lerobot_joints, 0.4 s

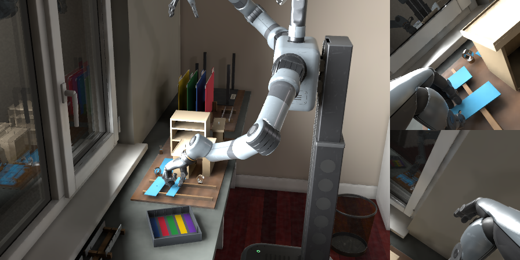R joints 88 80 -41 107 88 -98 47, 553 -248 647, 0 0 -100, 100 0 0, 96, tips 17 -13 122, 29 106 123, 6 107 125, -18 107 121. L joints 13 62 -59 109 5 -42 71, 489 225 40, 1 -1 -100, -99 12 -1, 18, tips 16 -30 123, 25 -62 125, 6 -65 124, -13 -40 63. Torso joints 719. Base. Camera 99 1905 967, 17 -91 -37, -98 -18 1
{"right_j1.pos": 88.0, "right_j2.pos": 80.2, "right_j3.pos": -41.0, "right_j4.pos": 106.6, "right_j5.pos": 87.9, "right_j6.pos": -98.0, "right_j7.pos": 47.1, "right_grip.pos": 100, "right_thumb_x.pos": 16.8, "right_thumb_y.pos": -12.7, "right_thumb_z.pos": 121.9, "right_index_x.pos": 29.1, "right_index_y.pos": 106.0, "right_index_z.pos": 123.5, "right_middle_x.pos": 5.6, "right_middle_y.pos": 107.0, "right_middle_z.pos": 124.6, "right_ring_x.pos": -18.0, "right_ring_y.pos": 106.8, "right_ring_z.pos": 121.1, "left_j1.pos": 13.4, "left_j2.pos": 61.9, "left_j3.pos": -59.4, "left_j4.pos": 109.5, "left_j5.pos": 4.9, "left_j6.pos": -42.5, "left_j7.pos": 71.0, "left_grip.pos": 18, "left_thumb_x.pos": 16.4, "left_thumb_y.pos": -29.7, "left_thumb_z.pos": 123.4, "left_index_x.pos": 24.9, "left_index_y.pos": -62.4, "left_index_z.pos": 124.6, "left_middle_x.pos": 5.6, "left_middle_y.pos": -65.1, "left_middle_z.pos": 124.0, "left_ring_x.pos": -13.2, "left_ring_y.pos": -40.3, "left_ring_z.pos": 62.9, "t1.pos": 719.0, "forward.pos": 0.0, "left.pos": 0.0, "turn_left.pos": 0.0}

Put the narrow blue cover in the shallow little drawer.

{"right_j1.pos": 88.0, "right_j2.pos": 80.2, "right_j3.pos": -41.0, "right_j4.pos": 106.7, "right_j5.pos": 87.9, "right_j6.pos": -98.0, "right_j7.pos": 47.1, "right_grip.pos": 100, "right_thumb_x.pos": 16.8, "right_thumb_y.pos": -12.7, "right_thumb_z.pos": 121.9, "right_index_x.pos": 29.1, "right_index_y.pos": 105.9, "right_index_z.pos": 123.5, "right_middle_x.pos": 5.6, "right_middle_y.pos": 107.0, "right_middle_z.pos": 124.6, "right_ring_x.pos": -18.0, "right_ring_y.pos": 106.8, "right_ring_z.pos": 121.1, "left_j1.pos": 13.6, "left_j2.pos": 62.8, "left_j3.pos": -59.1, "left_j4.pos": 110.8, "left_j5.pos": 5.8, "left_j6.pos": -43.1, "left_j7.pos": 70.7, "left_grip.pos": 3, "left_thumb_x.pos": 17.5, "left_thumb_y.pos": -37.7, "left_thumb_z.pos": 121.0, "left_index_x.pos": 24.8, "left_index_y.pos": -57.8, "left_index_z.pos": 123.3, "left_middle_x.pos": 5.6, "left_middle_y.pos": -61.5, "left_middle_z.pos": 122.7, "left_ring_x.pos": -13.2, "left_ring_y.pos": -40.4, "left_ring_z.pos": 58.4, "t1.pos": 719.0, "forward.pos": 0.1, "left.pos": 0.0, "turn_left.pos": 0.0}
